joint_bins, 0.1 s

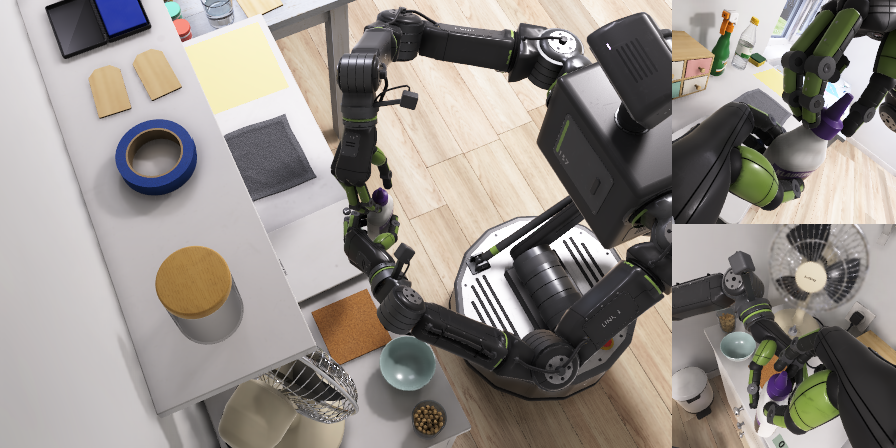R joints 98 32 -57 81 -79 84 -153, 503 -60 283, -24 34 -91, 80 60 1, 36, tips 15 20 124, 24 71 125, 6 71 125, -10 40 66, -21 39 60. L joints 73 17 -47 70 114 -72 24, 504 -58 205, -64 -65 -42, -71 70 1, 36, tips 15 -20 125, 21 -71 125, 4 -72 125, -13 -71 121, -28 -67 109. Torso joints 345. Camera 794 542 1568, -14 -41 -90, -92 40 -4

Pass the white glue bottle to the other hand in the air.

128 128 128 128 128 128 128 75 128 129 128 128 127 128 128 127 128 128 128 128 128 128 128 128 128 128 128 128 128 128 56 128 128 128 128 128 128 128 128 128 128 128 128 128 128 128 128
